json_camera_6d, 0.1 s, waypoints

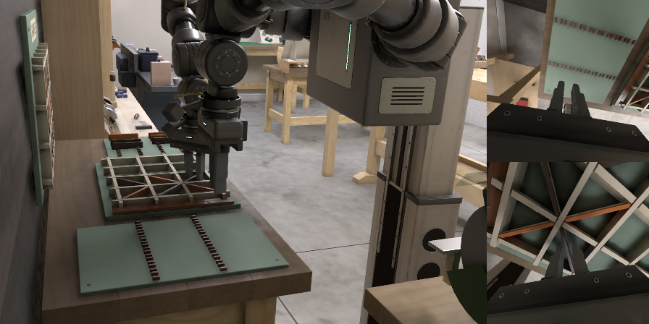R -120 38 1245, -4 95 30, -90 -17 41, 18. L -44 37 877, -4 95 30, -33 -30 90, 15. Camera 437, 4 -95 -30
{"right": {"position": [-0.120, 0.038, 1.245], "rotation": [-0.443, 0.250, -0.861, -0.896, -0.166, 0.413], "gripper": 0.018}, "left": {"position": [-0.044, 0.037, 0.877], "rotation": [-0.945, 0.066, -0.321, -0.326, -0.299, 0.897], "gripper": 0.015}}

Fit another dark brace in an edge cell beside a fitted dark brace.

{"right": {"position": [-0.128, 0.008, 1.247], "rotation": [-0.443, 0.249, -0.861, -0.896, -0.166, 0.413], "gripper": 0.018}, "left": {"position": [-0.044, 0.036, 0.877], "rotation": [-0.945, 0.065, -0.321, -0.326, -0.299, 0.897], "gripper": 0.015}}
